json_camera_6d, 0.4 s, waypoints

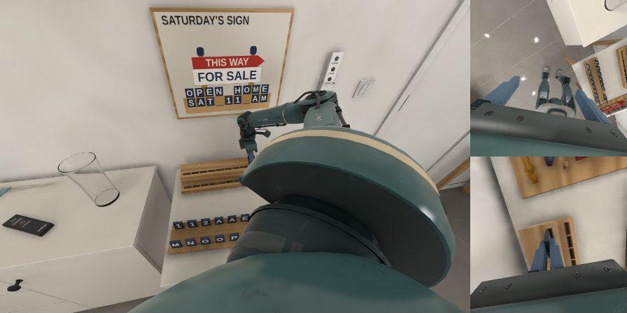R 80 5 807, 16 74 65, 17 63 -76, 7. L -387 106 42, 0 77 64, 53 -55 65, 110. Base. Head -58 40. Camera 649, 0 -77 -64
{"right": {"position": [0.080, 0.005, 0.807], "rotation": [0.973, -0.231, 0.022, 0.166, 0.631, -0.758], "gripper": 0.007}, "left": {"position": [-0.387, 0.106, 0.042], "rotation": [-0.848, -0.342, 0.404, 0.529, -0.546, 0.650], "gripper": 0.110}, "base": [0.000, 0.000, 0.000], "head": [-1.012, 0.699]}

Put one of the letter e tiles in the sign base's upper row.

{"right": {"position": [0.080, 0.012, 0.808], "rotation": [0.973, -0.231, 0.021, 0.166, 0.631, -0.758], "gripper": 0.000}, "left": {"position": [-0.387, 0.106, 0.042], "rotation": [-0.848, -0.341, 0.405, 0.529, -0.545, 0.650], "gripper": 0.110}, "base": [0.000, 0.000, 0.000], "head": [-1.009, 0.698]}
